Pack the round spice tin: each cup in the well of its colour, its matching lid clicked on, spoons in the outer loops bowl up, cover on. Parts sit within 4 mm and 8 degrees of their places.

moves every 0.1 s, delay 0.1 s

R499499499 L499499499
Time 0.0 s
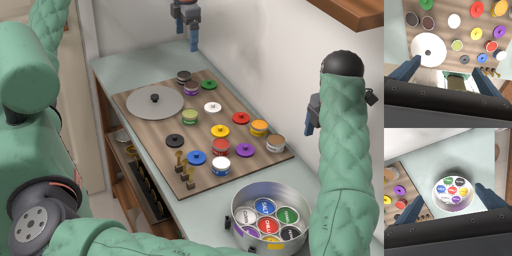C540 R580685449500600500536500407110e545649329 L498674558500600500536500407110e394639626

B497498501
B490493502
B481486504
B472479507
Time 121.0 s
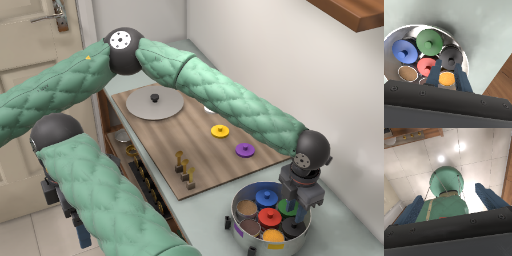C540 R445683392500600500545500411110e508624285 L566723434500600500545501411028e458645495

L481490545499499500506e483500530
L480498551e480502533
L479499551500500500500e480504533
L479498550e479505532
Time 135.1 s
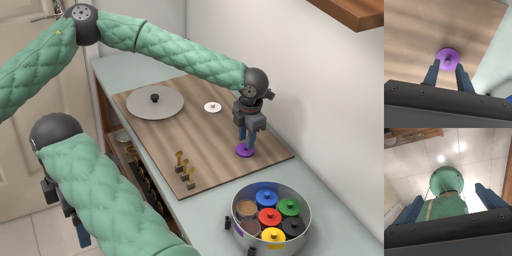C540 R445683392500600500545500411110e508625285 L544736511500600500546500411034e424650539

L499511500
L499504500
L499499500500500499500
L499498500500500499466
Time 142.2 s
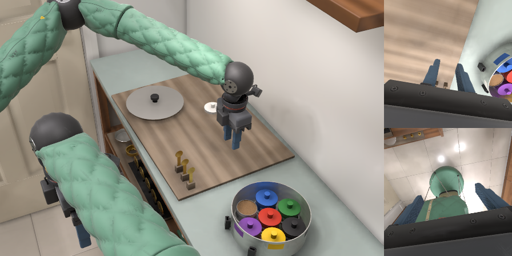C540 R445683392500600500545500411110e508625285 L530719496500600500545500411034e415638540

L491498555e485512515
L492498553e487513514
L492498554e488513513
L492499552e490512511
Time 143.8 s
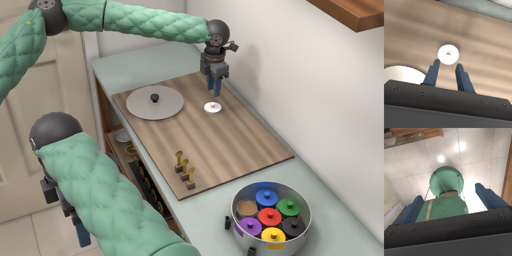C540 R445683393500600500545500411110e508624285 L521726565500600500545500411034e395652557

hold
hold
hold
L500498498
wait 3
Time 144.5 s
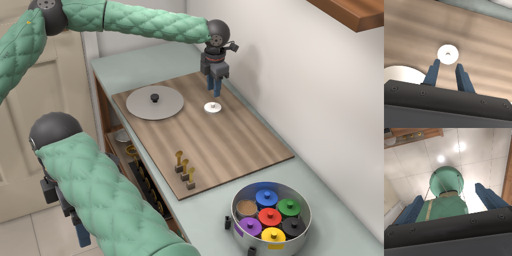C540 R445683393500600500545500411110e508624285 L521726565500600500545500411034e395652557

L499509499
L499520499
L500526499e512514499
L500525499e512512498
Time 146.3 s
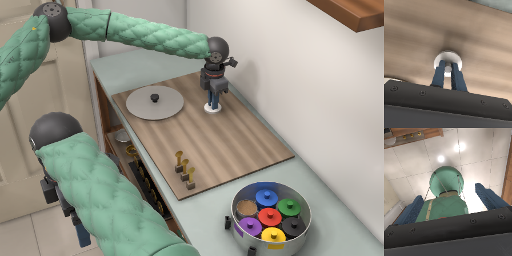C540 R445683393500600500545500411110e508625285 L521739565500600500545500411014e396657558

L501453490e507481491
L503454476
L505463462
L507477452e516489489
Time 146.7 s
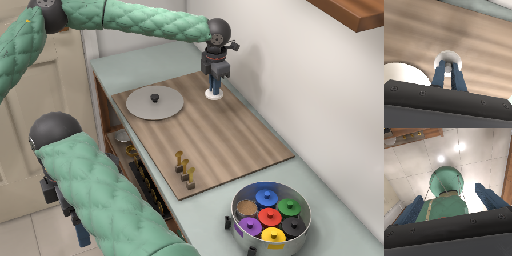C540 R445683393500600500545500411110e508625285 L522721560500600500545500411014e395649556

L507490447e518491488
L507497445e521493487
L507498444e522496487
L508497443e524496486
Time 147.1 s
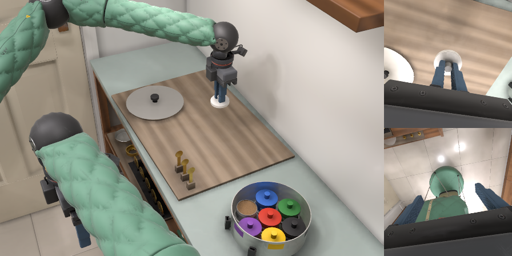C540 R445683392500600500545500411110e508625285 L525716538500600500545500411014e400643551

L507498445e525497485
L508498444e526496483
L508499444e527497482
L508498444e528497481
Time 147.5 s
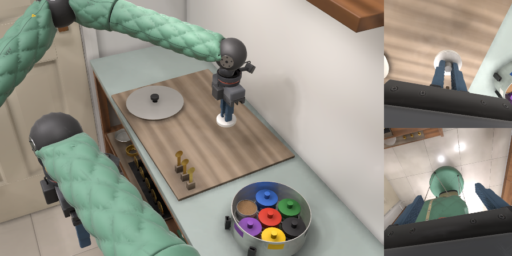C540 R445683392500600500545500411110e508625285 L529715514500600500545500411014e407639545

L507499445e528497480
L507499445e529497478
L507498446e529498477
L507498445e530500476
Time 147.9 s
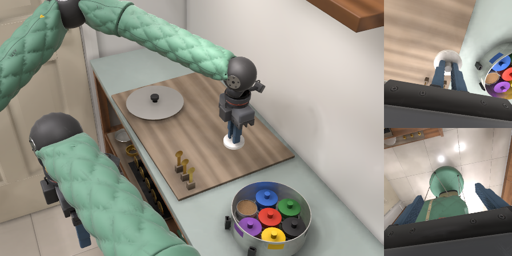C540 R445683392500600500545500411110e508625285 L533715490500600501545501411014e418635537

L507498444e531499473
L507499446e530500473
L507499446e530501471
L506502450e529503472
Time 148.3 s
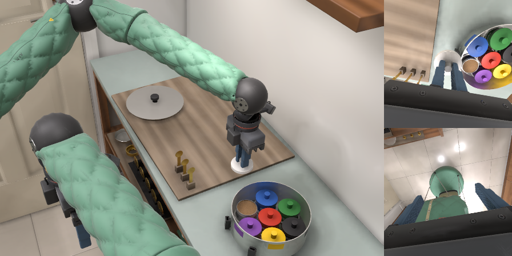C540 R445683392500600500545500411110e508625285 L537715466500600501545501411014e428632526

L505506456e527506475
L503512473e520509484
L500515488
L499510498
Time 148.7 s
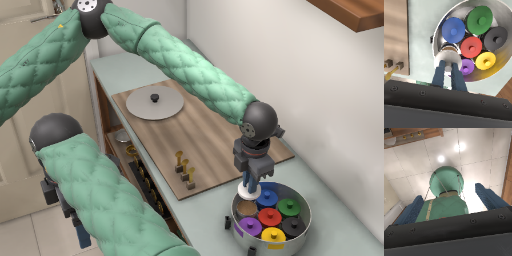C540 R445683392500600500545500411110e508624285 L539719447500600501545501411014e438632516

hold
hold
hold
hold
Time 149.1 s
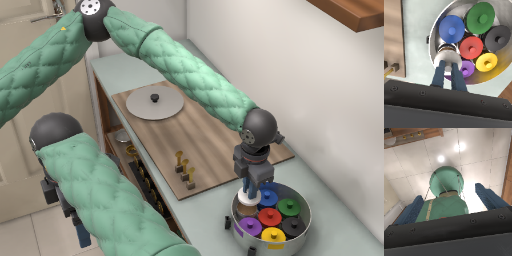C540 R445683392500600500545500411110e508624285 L539722446500600500545500411014e438633516

hold
hold
L498499503
hold
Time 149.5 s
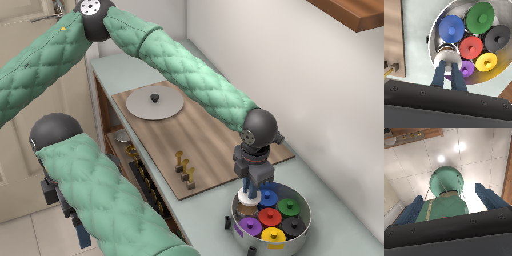C540 R445683392500600500545500411110e508624285 L539722446500600500545500411014e439634516

L498498501
hold
hold
L498506500498500502500
L498514500495500504500
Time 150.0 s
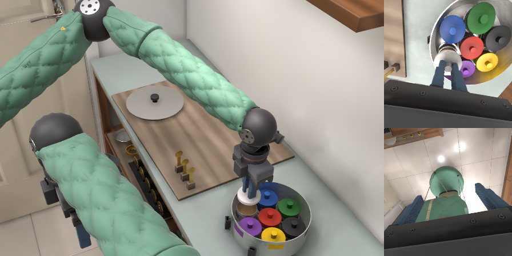C540 R445683392500600500545500411110e508624285 L539722447500600500545500411014e439635517

L499518500494499505500
L499517500494500504500
L498513499496500503500e508517501
L498508499
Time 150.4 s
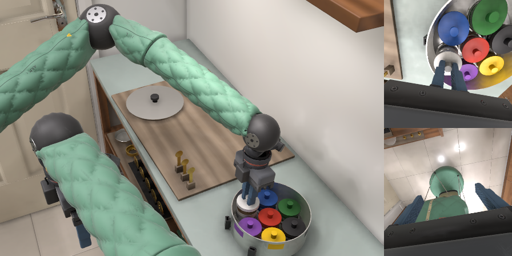C540 R445683392500600500545500411110e508625285 L539729447493599492545496411014e441642519

L498506499
L498506500
L499508501
L499509501
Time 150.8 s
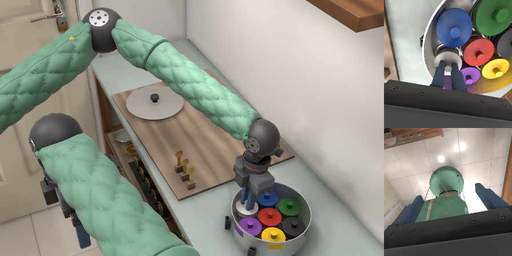C540 R445683392500600500545500411110e508624285 L539733446492599491546496411014e441644519

L499511501
L499514501
L499515501
hold
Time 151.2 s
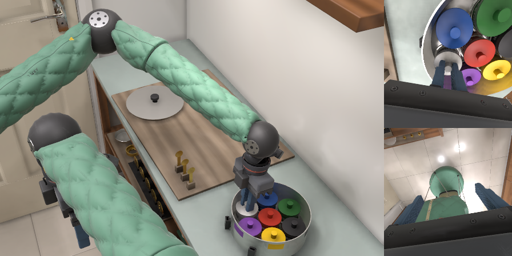C540 R445683392500600500545500411110e509625285 L539734446493599492546496411014e442645519

hold
hold
L499507501e503505499
L499501501500500500514e502502498
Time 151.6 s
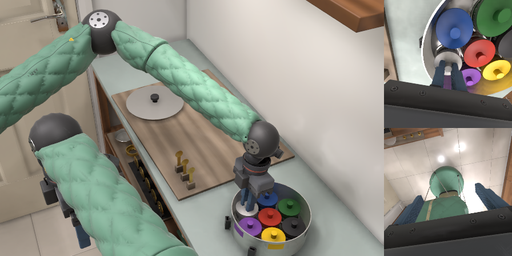C540 R445683392500600500545500411110e509625285 L539734446492599491546496411014e442645519

L499500501e502503499
L498500501
hold
L497499501
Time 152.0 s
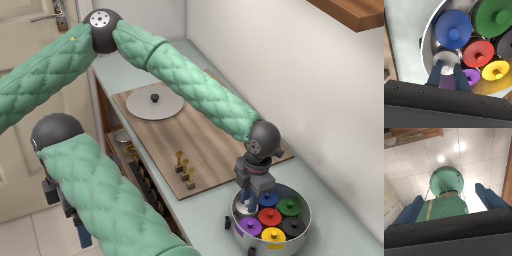C540 R446683392500600500545500411110e508625285 L539734446492599492546496411028e442644519

L497489501
L497476501
L496460501e495487498
L493451504e491482499
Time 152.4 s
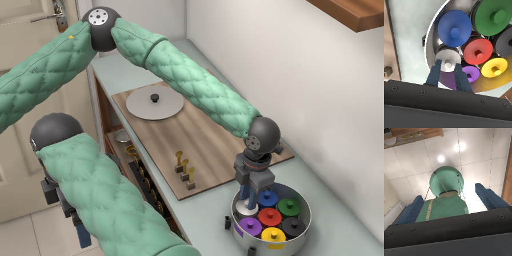C540 R445683392500600500545500411110e508624285 L539729447492599492546496411028e441642519

L482453511501500499500e482480507
L471462520502500498500e473482517
L462476527502500498500e467487524
L456488531503500498495e463491528
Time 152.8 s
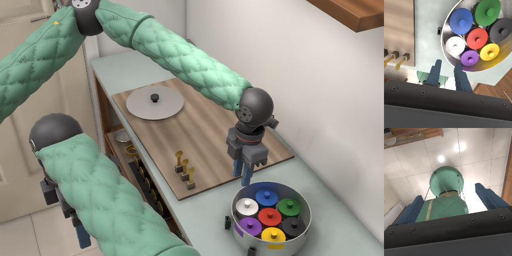C540 R445683392500600500545500411110e508624285 L532711451494600493546497411028e431631523

L454496532503500498500e461495529
L455499530503501498500e462498527
L457502529503501498500e463501526
L461506526503500498500e468504523
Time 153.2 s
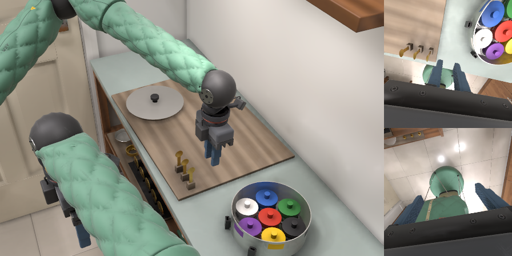C540 R445683392500600500545500411110e508625285 L513708465498600497545499411023e412627536

L476512516e484507514
L490516507
L497511502
L499503500
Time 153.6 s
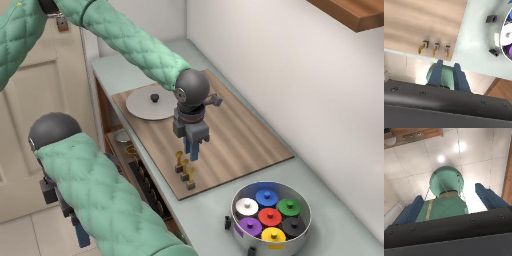C540 R445683392500600500545500411110e508625285 L502713472500600500545500411023e402628543

hold
hold
hold
hold
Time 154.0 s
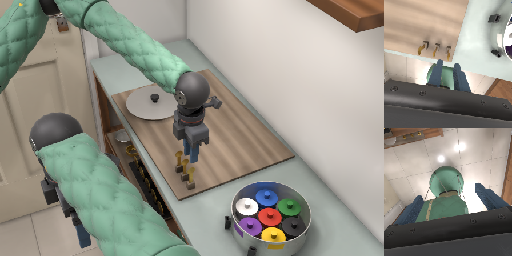C540 R445683392500600500545500411110e508625285 L502714472500600500545500411023e402629543

hold
L499499499
hold
hold
hold
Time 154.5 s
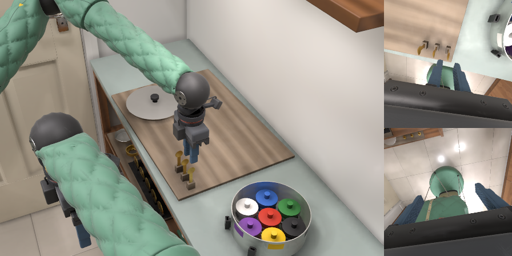C540 R445683392500600500545500411110e508625285 L502714472500600500545500411023e402629543

L499508500
L500517500
L500522500
L499520500e509509500
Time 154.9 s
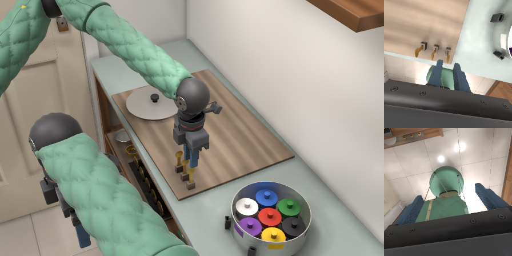C540 R445683392500600500545500411110e508625285 L502719472499600500545500411023e403631544

L498517500
L498512500
hold
L499501500
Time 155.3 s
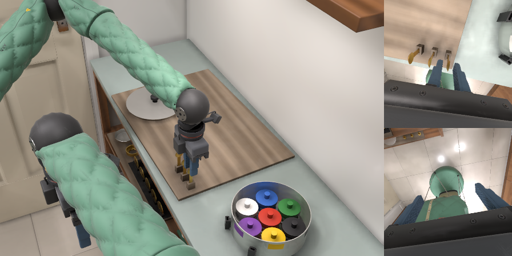C540 R445683392500600500545500411110e508625285 L502726472499600500545500411023e405633544

L499499500500500499477
hold
L499498500
hold
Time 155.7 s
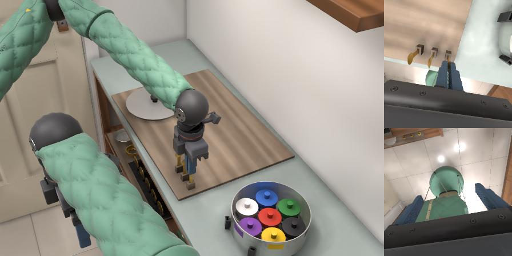C540 R445683392500600500545500411110e508625285 L502727472500600500545500411004e405634544

hold
hold
L499488500
L499475500
L499462500e496488495
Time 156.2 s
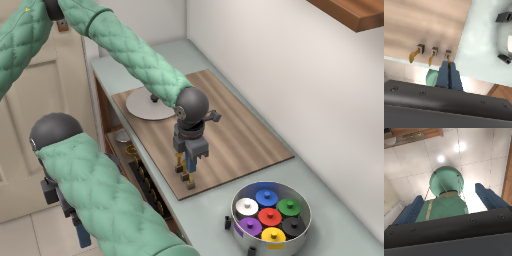C540 R445683392500600500545500411110e508625285 L502723472500600500545500411004e404633544

L499454498e496484493
L503454492500503500500e502486491
L509461486500507500500e511490487
L516477476500512500500e524497483
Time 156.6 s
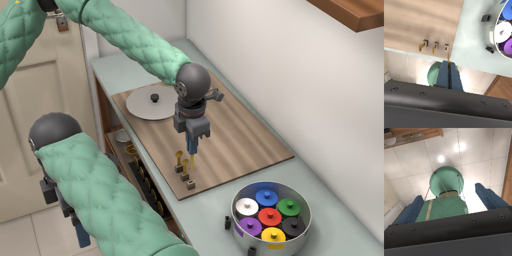C540 R445683392500600500545500411110e508624285 L503705470500600500542500409004e401626542

L521492468500516500500e535503480
L523499465500517500500e539506478
L523499464500518500500e538507478
L522499464500518499500e538509477
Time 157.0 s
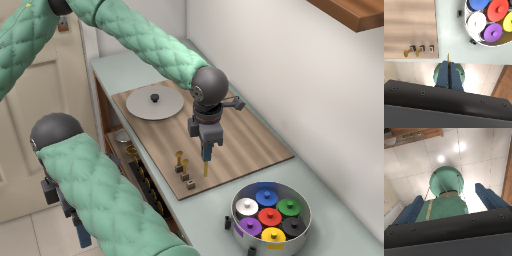C540 R445683392500600500545500411110e508625285 L513701456500600500520500402004e412624534

L522499464500518499500e536509476
L522499465500518500500e535511476
L522499464500518500500e536512474
L522498465500518499500e534512474
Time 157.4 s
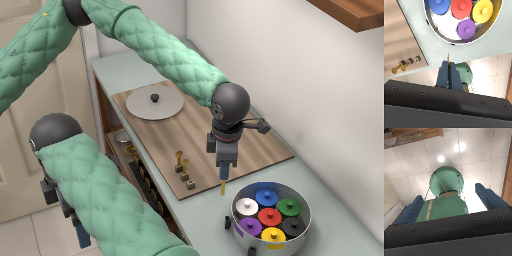C540 R445683392500600500545500411110e508625285 L523701441499600500492500400004e427626523

L522499465500518499500e533512472
L522498465499517500500e532513471
L522500465499517500500e532515470
L520507468500516499500e530518473
